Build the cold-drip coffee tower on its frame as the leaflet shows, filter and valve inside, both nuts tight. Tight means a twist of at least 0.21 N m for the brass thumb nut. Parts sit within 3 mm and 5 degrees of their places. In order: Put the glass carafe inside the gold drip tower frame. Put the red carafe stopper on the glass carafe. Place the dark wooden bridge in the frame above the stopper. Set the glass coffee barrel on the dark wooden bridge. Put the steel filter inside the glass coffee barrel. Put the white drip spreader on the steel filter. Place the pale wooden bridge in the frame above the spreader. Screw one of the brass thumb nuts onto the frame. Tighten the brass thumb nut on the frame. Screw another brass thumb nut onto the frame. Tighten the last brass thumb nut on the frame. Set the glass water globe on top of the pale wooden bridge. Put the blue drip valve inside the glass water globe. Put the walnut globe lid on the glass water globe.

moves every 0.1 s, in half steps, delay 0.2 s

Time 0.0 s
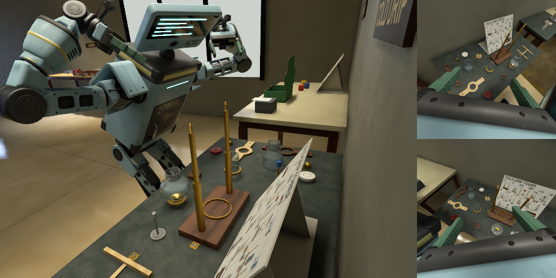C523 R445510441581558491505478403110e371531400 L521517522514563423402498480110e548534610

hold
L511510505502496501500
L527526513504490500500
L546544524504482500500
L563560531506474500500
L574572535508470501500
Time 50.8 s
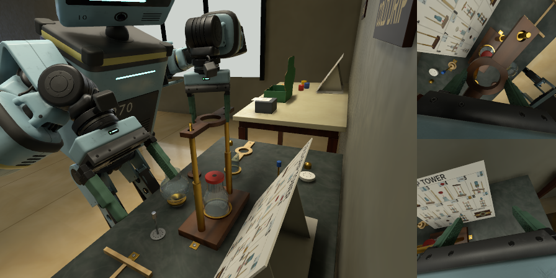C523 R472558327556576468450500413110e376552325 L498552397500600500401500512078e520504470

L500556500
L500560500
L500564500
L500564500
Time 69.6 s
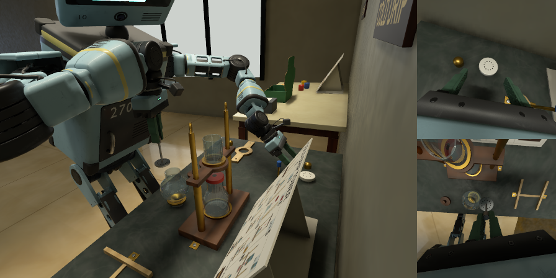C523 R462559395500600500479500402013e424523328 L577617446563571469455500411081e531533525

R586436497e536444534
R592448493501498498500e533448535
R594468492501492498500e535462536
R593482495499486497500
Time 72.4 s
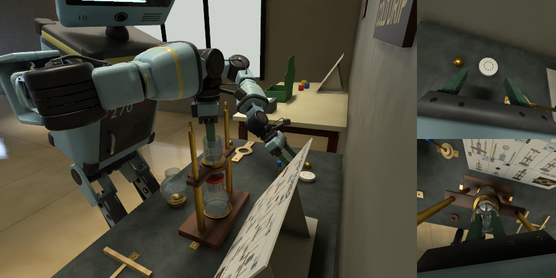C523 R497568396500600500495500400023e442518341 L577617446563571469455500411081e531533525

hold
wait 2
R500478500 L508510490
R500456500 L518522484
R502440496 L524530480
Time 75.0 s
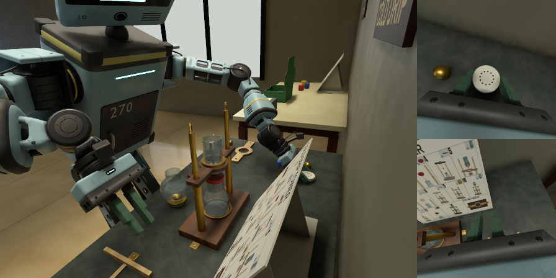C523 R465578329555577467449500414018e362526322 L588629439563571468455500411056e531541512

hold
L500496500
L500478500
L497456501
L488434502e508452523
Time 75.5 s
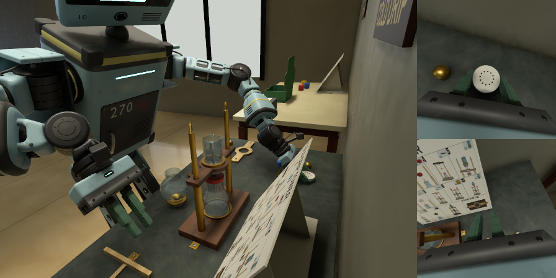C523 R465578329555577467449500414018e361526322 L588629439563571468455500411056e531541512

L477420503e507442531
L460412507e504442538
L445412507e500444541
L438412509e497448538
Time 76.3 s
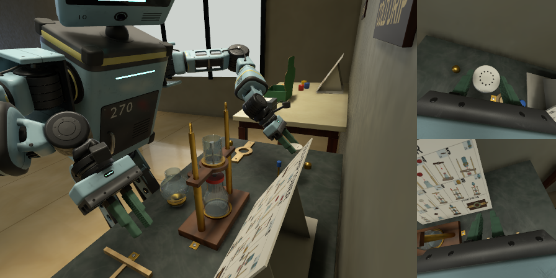C523 R465578329555577467449500414018e361526322 L572597441563571468455500411056e532520526

L436412504500502500500e489452521
L434416498
L435416490500504500500
L432418481502508501500e492454488
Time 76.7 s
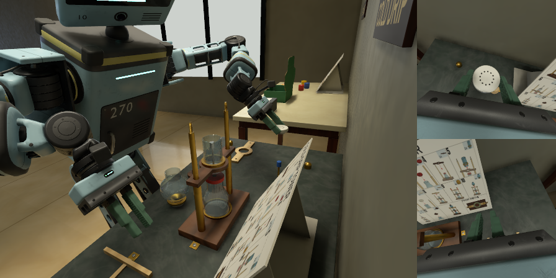C523 R465578329555577467449500414018e361526322 L558578443563571467454500411056e529510532

L432420470502510501500e493448475
L432428456500512500500e495450461
L433436442500516500500e497454451
L437446428500518500500e496456436
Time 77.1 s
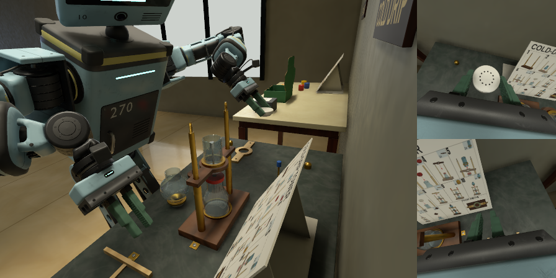C523 R465578329555577467449500414018e361526322 L544560439561571464450500414056e528500531

L442458415500522500500e496464427
L446468406500524500500e496476420
L447480404500524500500e497488419
L441490406500524500500e493488419
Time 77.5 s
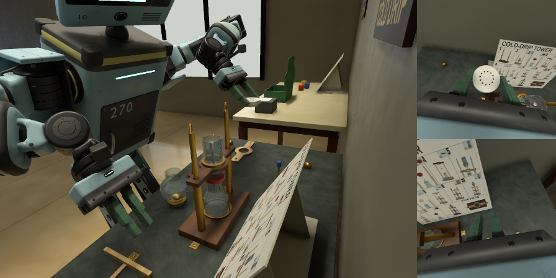C523 R465578329555577467449500414018e361526322 L530548424556571457438500421056e527491517

L435498412500524500500e488490419
L423512431498520499500e488500424
L416530457497512501500e489510428
L418544490e489512439
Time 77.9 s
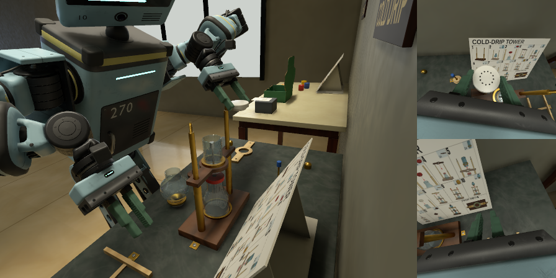C523 R465578329555577467449500414018e361526322 L517545403547571448425501433056e525488499

L425550514500500500500e492514451
L444542520500498500500e494514463
L462530514e493510471
L480516507
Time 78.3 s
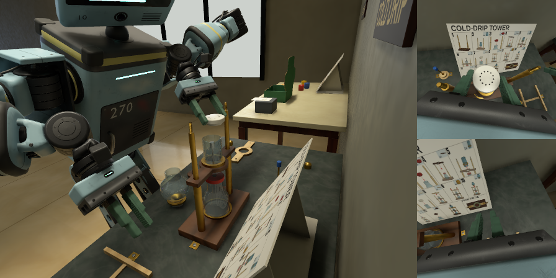C523 R465578329555577467449500414018e361526322 L500553399545571445422500437056e523491485

hold
hold
hold
L512502486
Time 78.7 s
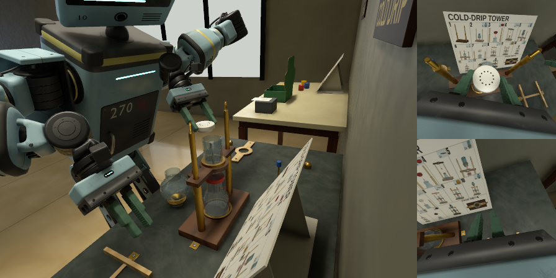C523 R465578329555577467449500414018e361526322 L494558401545571445423500437056e522492482

L523506471
L523512471
L517516481
L508510490
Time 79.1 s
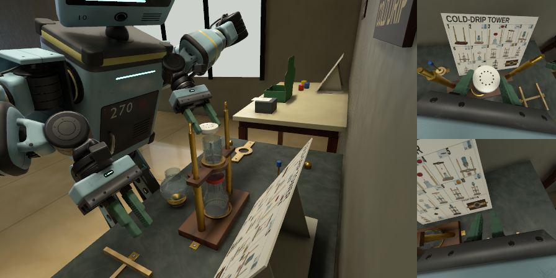C523 R465578329555577467449500414018e361526322 L497559397545571445423500437056e522493481

hold
hold
hold
hold
L500502500
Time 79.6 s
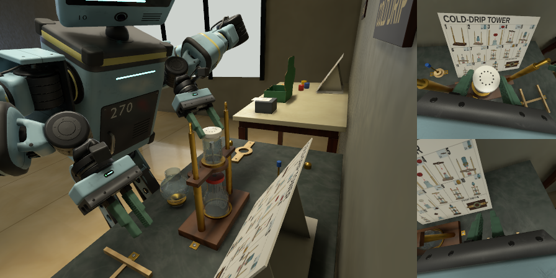C523 R465578329555577467449500414018e361526322 L499560395545571445423500437056e522495480

L500506500
L500508500
L500508500
L500510500
L500510500
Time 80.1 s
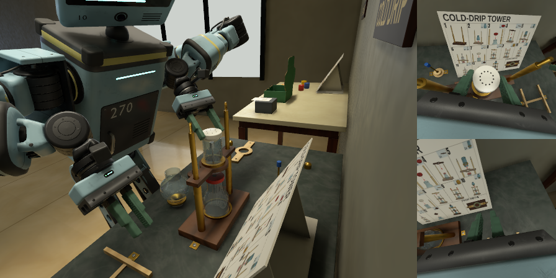C523 R465578329555577467449500414018e361526322 L499562395545571445423500437056e523496480

L500500500
hold
hold
hold
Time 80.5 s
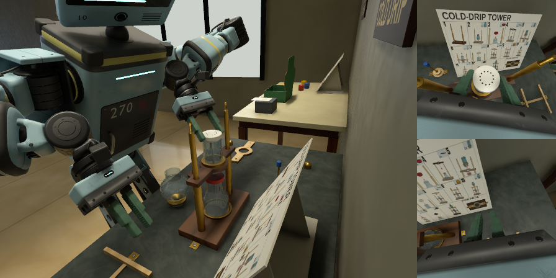C523 R465578329555577467449500414018e361526322 L499562395545571445423500437056e523497479

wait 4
L500502500
L500506500
L500508500
L500506500
L500506500
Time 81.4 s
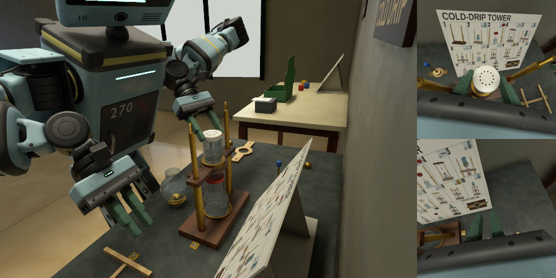C523 R465578329555577467449500414018e361526322 L499563395545571445423500437056e523497479

hold
hold
L500500500
hold
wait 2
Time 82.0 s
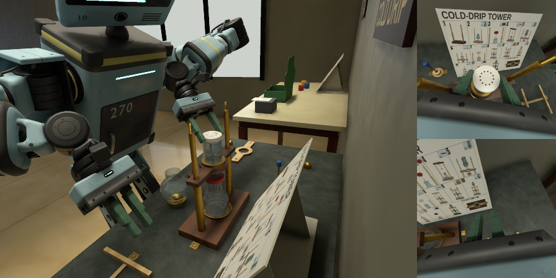C523 R465578329555577467449500414018e361526322 L499564395545571445423500437056e523498479

L500500500500500500520
hold
hold
hold
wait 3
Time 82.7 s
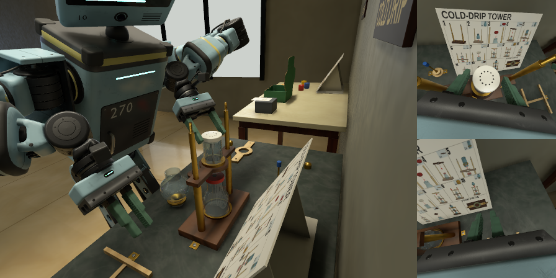C523 R465578329555577467449500414018e361526322 L499564395545571445423500437076e523498479

hold
L491484511
L482468523
L475448533504502502500
L470436540508504506522e492450534
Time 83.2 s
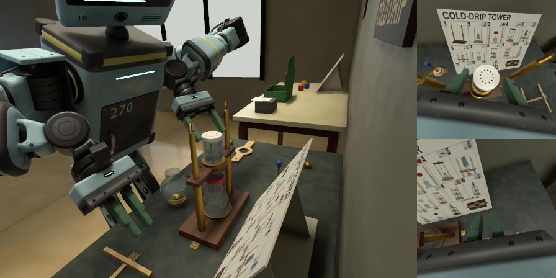C523 R465578328555577467449500414018e361526322 L498561397545571445423500437076e523497479

L468426545515508511500e492444546
L472430551522512516528e494452556
L493460564525516517500
L515496580524520514500
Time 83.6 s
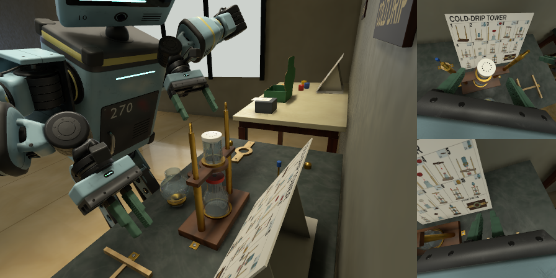C523 R465578329555577467449500414018e361526322 L491547406538577449420500440099e522488487

L533528587521522511500
L542546587518520510500e526546604
L545556584515518506500e516546602
L548560578513518505500e509550599
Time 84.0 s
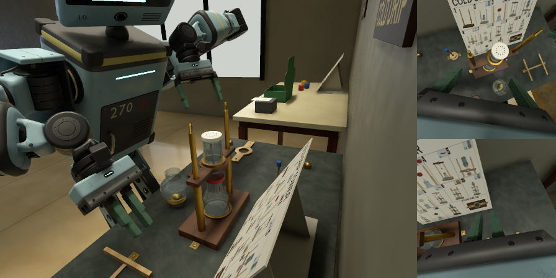C523 R465578329555577467449500414018e361526322 L495548423523588459412501453105e526488505

L548562576511518505500
L547564576510516502500
L547566574510516502500
L547566574510516502500
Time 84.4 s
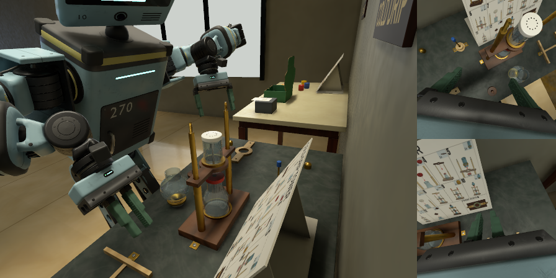C523 R465578329555577467449500414018e361526322 L505561440514592464406501466105e528500528

L547566576512516503500e474542582
L544568577512516503500e470534572
L542568576512516503500
L540568575512516503500
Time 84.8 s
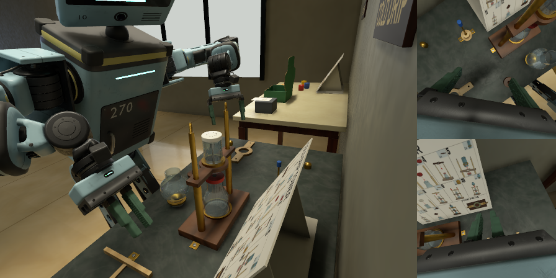C523 R465578329555577467449500414018e361526322 L516575457508595470403501478105e524511547

L539568577513516501500
L537570578513516501500
L533572577514516502500
L531574578515516500500e480516522
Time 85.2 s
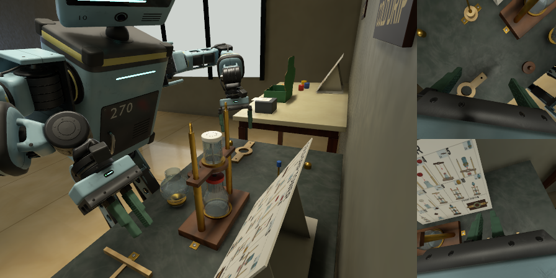C523 R465578329555577467449500414018e361526322 L524591474503597477401501490105e517518560

L526574578517516501500e484514517
L524574577518514499500e487514516
L521574576516514498500e492512510
L520566571515514500500e492514508
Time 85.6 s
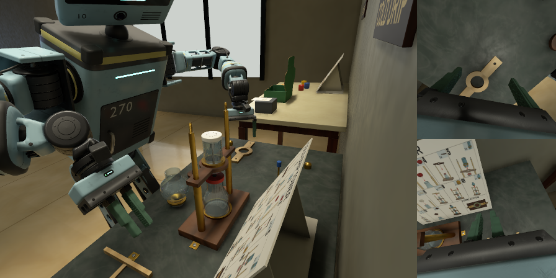C523 R465578329555577467449500414018e361525322 L530607491500599489400500502105e512523566

L516550554511510500500e493518506
L509536536509506499500
L504518517
L502504505
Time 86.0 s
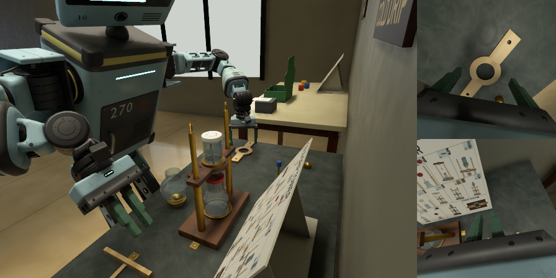C523 R465578329555577467449500414018e361526322 L534620505500600498401500511105e511526568

L500500500500500500500
L500500500
L500502500
L500512500
L500526500
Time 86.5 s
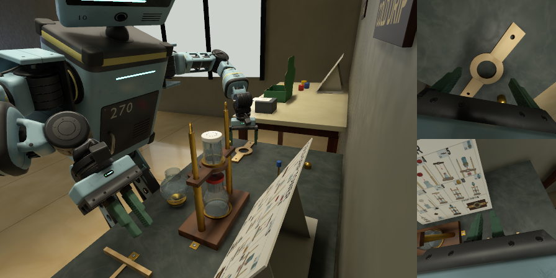C523 R465578329555577467449500414018e361526322 L535621506500600500401500512105e511527568

L500536500
L500540500
L501534498
L501526498
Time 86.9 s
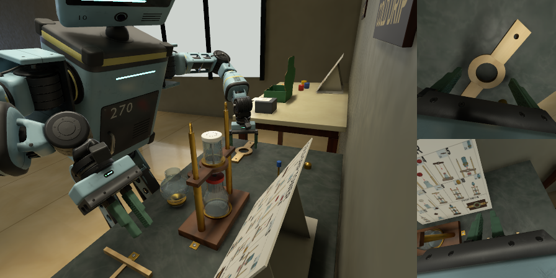C523 R465578329555577467449500414018e361526322 L535627506500600500401500512105e512528566

L500514500
hold
hold
L500502500500500500460
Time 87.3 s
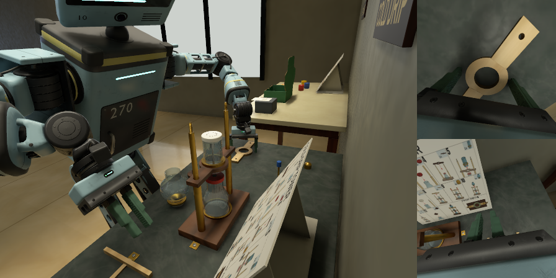C523 R465578329555577467449500414018e361526322 L535632506500600500401500512105e514530563

L500502500500500500460
L500502500500500500460
L500502500500500500460
L500502500499500497490
L500502500500500500490
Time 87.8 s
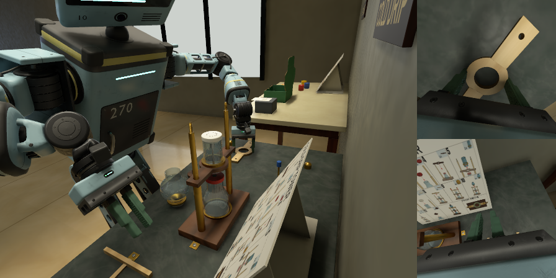C523 R465578329555577467449500414018e361526322 L534632506499600500401499512079e514530563

L500502500500500500490
hold
hold
hold
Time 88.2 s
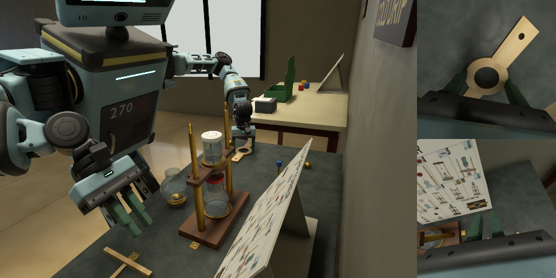C523 R465578329555577467449500414018e361526322 L534632506500600500401500512079e514530563

hold
L502480501
L499454497
L491434481500502500500
L479426463500506500500
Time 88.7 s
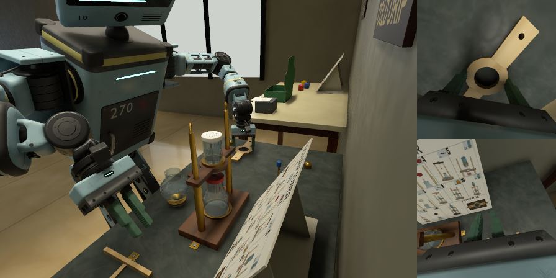C523 R465578329555577467449500414018e361526322 L535629506500600500401500512079e513529564

L465428442500510500500
L457434426502512501500e529484467
L453438420502512501500e540480450
L453438420500512500500e541478443
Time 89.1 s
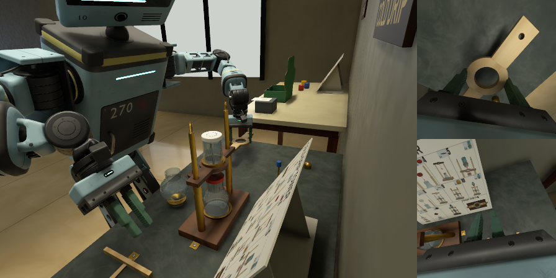C523 R465578329555577467449500414018e361526322 L529614496500600500402500517079e512526566

L451438421500512500500e541478439
L453436420499508502500e540478430
L452440422e538476425
L451438421e536470420
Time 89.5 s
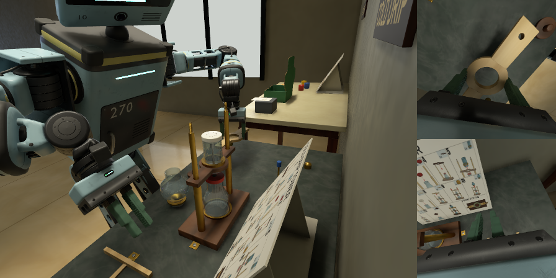C523 R465578329555576467449500414018e361526322 L519600479501600500403501526079e521522554

L450436423500496500500e531464411
L449438425500492500500e525466409
L448436426500488500500e519462413
L448436426499484502500e511460407
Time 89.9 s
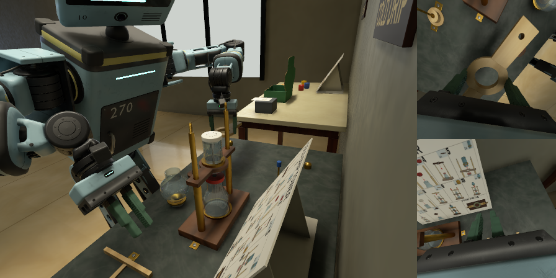C523 R465578329555577467449500414018e361526322 L508586461500600500403500524079e529515536

L451434425500484500500e503452408
L452436422500484500500
L460436418498486499500
L465440416499488502500
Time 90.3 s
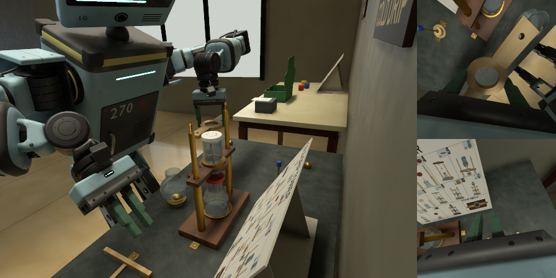C523 R465578328556576467449500414018e361526322 L497571445501600500401500513079e531506515

L476436412
L483438411500498500500e473464419
L493442406500502500500e471468425
L501444405498506499500
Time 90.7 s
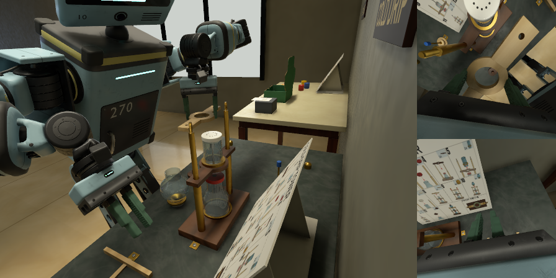C523 R465578329555577467449500414018e361526322 L490558426500600500400500506079e528498496

L506446407498508499500
L507450414500506500500
L506462433500506500500
L504474454
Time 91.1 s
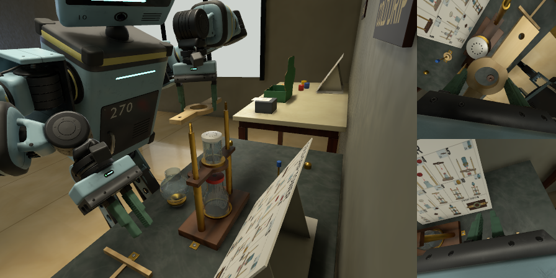C523 R465578329555577467449500414018e361526322 L490546406500600501400500510079e521493479

L503486477498502499500
L500496494
hold
hold
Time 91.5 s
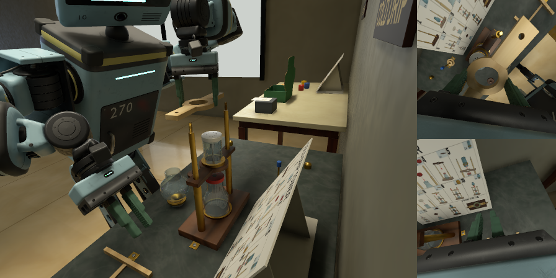C523 R465578329555577467449500414018e361526322 L491541397500600500401500512079e516491470

L520500500
L536502496
L536508498
L525514497
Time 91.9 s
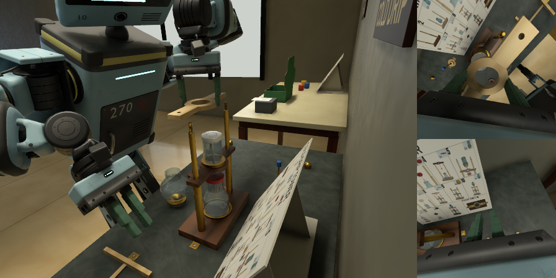C523 R465578328555577467449500414018e361526322 L494541397500600500401500512079e516491470

L512510498
hold
hold
hold
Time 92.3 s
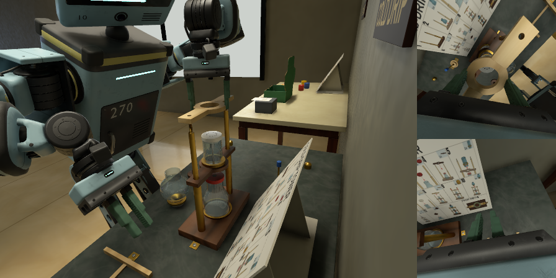C523 R465578329555577467449500414018e361526322 L498543397500600500401500512079e517493471

L502500501
L503502499
L500506500
L500510500
L500510500
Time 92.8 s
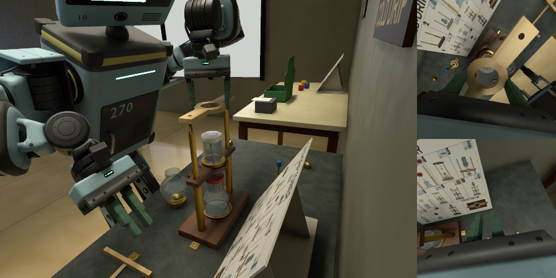C523 R465578329555577467449500414018e361526322 L498543397500600500401500512079e517494471

L500510500
L500512500
L500512500
L500512500
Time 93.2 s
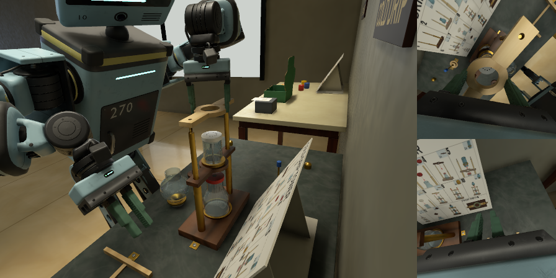C523 R465578329555577467449500414018e361526322 L498546397500600500401500512079e518495471

L500510500
L500510500
L500510500
L500512500
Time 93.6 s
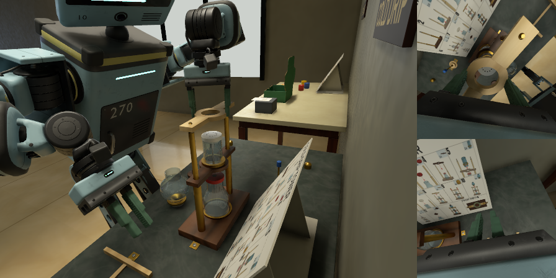C523 R465578329555577467449500414018e361526322 L498548397500600500401500512079e518496471

L500510500
L500506500
hold
hold
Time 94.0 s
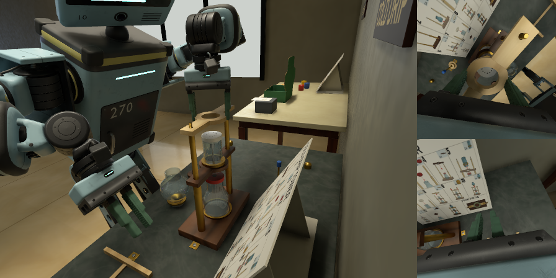C523 R465578329555577467449500414018e361526322 L498550397500600500401500512079e519497471

L500502500500500500520
hold
hold
hold
hold
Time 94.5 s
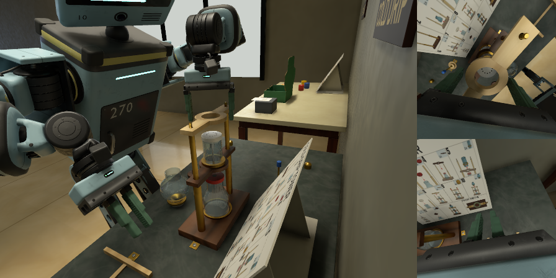C523 R465578329555577467449500414018e361526322 L498551397500600500401500512099e519497471

hold
L500478500
L504458502500498500491
L520454510498494499500
L541462521496486500481
L568478535492478499500e524490558
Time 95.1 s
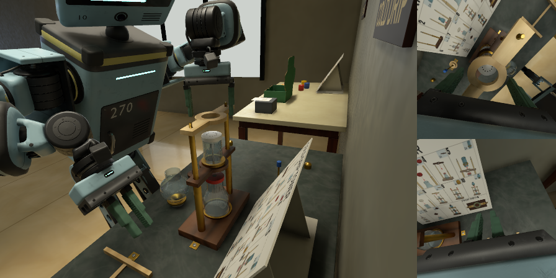C523 R465578329555577467449500414018e361526322 L499546397500600500401500512090e518495471

L586496542489472500477e530498573
L597508549487468499500
L596514551487468499500
L591526551488468497500
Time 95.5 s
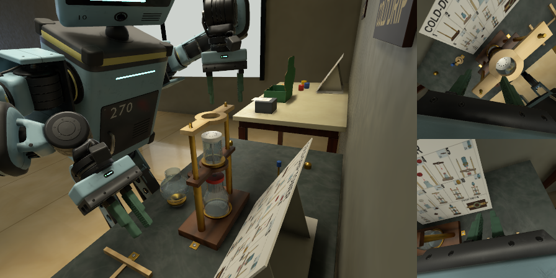C523 R465578329555577467449500414018e361526322 L512541403501600494400500497057e523493483

L585540551488470497500
L580552548488474497500
L571564547489476495500
L564574548489476495500
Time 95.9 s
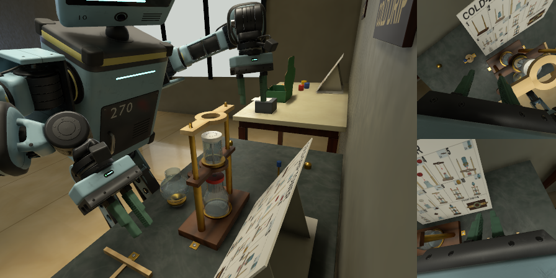C523 R465578329555577467449500414018e361526322 L532547415505599485404500473052e529498499

L558578548489476495500e508536560
L558578548490474494500
L558576548492474494500
L559578551493472495500
